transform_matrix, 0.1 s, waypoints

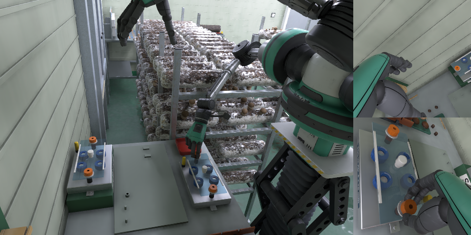R 293 -259 82, 0 0 -100, 58 82 0, 19, tips 13 29 124, 24 63 126, 6 63 125, -10 41 57, -22 41 52. L 533 -50 606, 0 0 -100, -100 0 0, 96, tips 15 12 123, 21 -106 124, 4 -106 125, -13 -107 122, -28 -104 102. Base. Camera 603 526 720, -22 -85 -48, -97 22 6
right matrix: -0.816 0.578 -0.004 0.293 0.578 0.816 0.000 -0.259 0.003 -0.002 -1.000 0.082; gripper: 0.019; thumb: 0.013 0.029 0.124; index: 0.024 0.063 0.126; middle: 0.006 0.063 0.125; ring: -0.010 0.041 0.057; little: -0.022 0.041 0.052
left matrix: 0.000 -1.000 -0.001 0.533 -1.000 0.000 0.002 -0.050 -0.002 0.001 -1.000 0.606; gripper: 0.096; thumb: 0.015 0.012 0.123; index: 0.021 -0.106 0.124; middle: 0.004 -0.106 0.125; ring: -0.013 -0.107 0.122; little: -0.028 -0.104 0.102
base: 0.000 0.000 0.000

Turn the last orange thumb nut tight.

right matrix: -0.538 0.843 -0.001 0.291 0.843 0.538 0.013 -0.255 0.012 0.006 -1.000 0.082; gripper: 0.005; thumb: 0.018 0.043 0.120; index: 0.023 0.055 0.123; middle: 0.006 0.058 0.122; little: -0.022 0.042 0.051
left matrix: 0.000 -1.000 0.000 0.533 -1.000 0.000 0.001 -0.050 -0.001 0.000 -1.000 0.605
base: 0.001 0.000 0.000
